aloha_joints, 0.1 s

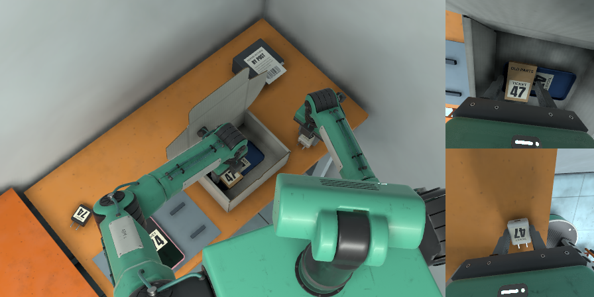R joints 12 10 -2 77 10 -89 60, 548 -323 23, 0 0 -100, -87 -50 0, 41. L joints 47 6 -87 69 49 -73 90, 517 -47 40, 1 0 -100, 38 -93 1, 69. Torso joints 930. Base. Camera -76 240 1629, 38 -17 -91, -34 -94 4
[0.816, 0.109, -1.519, 1.200, 0.858, -1.277, 1.563, 0.63, 0.216, 0.176, -0.043, 1.340, 0.182, -1.547, 1.054, 0.38, 0.930, 0.000, 0.000, 0.000]

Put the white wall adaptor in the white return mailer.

[0.853, 0.145, -1.517, 1.317, 0.849, -1.336, 1.553, 0.63, 0.212, 0.196, -0.054, 1.434, 0.197, -1.628, 1.017, 0.33, 0.930, 0.000, 0.000, 0.000]
